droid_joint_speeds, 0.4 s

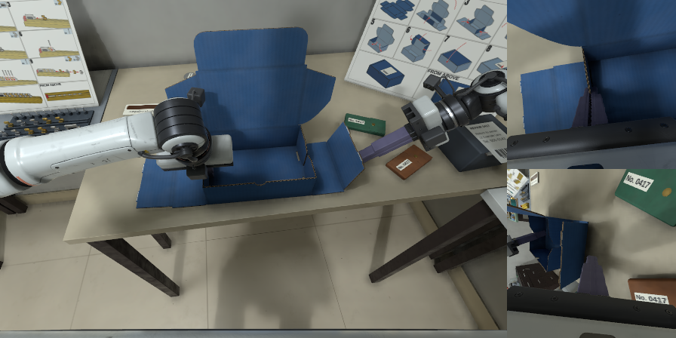R joints 64 51 -75 60 -52 80 -7, 515 -258 834, -7 74 -67, 6 -67 -74, 0. L joints 63 31 -79 110 -134 91 80, 483 107 819, 37 4 -93, 9 -100 0, 2. Torso joints 337. Base. Head 0 54. Camera 143 0 1297, 59 0 -81, 0 -100 0

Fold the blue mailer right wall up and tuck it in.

[-0.03, -0.04, -0.01, 0.05, -0.02, -0.08, 0.03, 1.00, -0.03, 0.08, 0.04, 0.04, 0.02, -0.09, -0.01, 1.00, 0.000, 0.000, 0.000, 0.000, 0.00, 0.00]
